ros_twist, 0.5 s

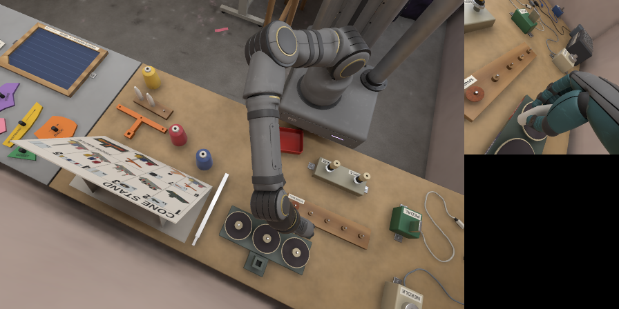R 502 66 112, -1 0 -100, 2 100 0, 11, tips 13 27 104, 18 51 105, 3 52 105. Base. Camera 620 -101 761, -35 -10 -93, -40 91 5

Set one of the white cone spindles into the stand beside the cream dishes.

twist: {linear: {x: 0.072, y: 0.067, z: -0.029}, angular: {x: -0.01, y: 0.00, z: 0.34}}
gripper: {position: 0.000}
thumb: {thumb_x: -0.002, thumb_y: 0.000, thumb_z: 0.000}
index: {index_x: -0.001, index_y: 0.003, index_z: 0.001}
middle: {middle_x: 0.000, middle_y: 0.001, middle_z: 0.002}
cmd_vel: {linear: {x: 0.000, y: 0.000}, angular: {z: 0.000}}
